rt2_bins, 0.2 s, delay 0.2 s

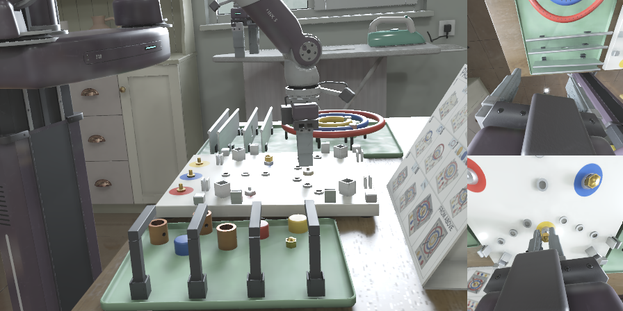R 457 140 65, 0 0 -100, -38 92 0, 17. L 174 529 252, 0 0 -100, 0 -100 0, 94. Base. Camera 767 -855 383, -41 87 -28, 91 41 -7

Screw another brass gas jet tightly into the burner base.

0 128 129 123 128 128 128 224 128 128 128 128 128 128 0 128 128 128
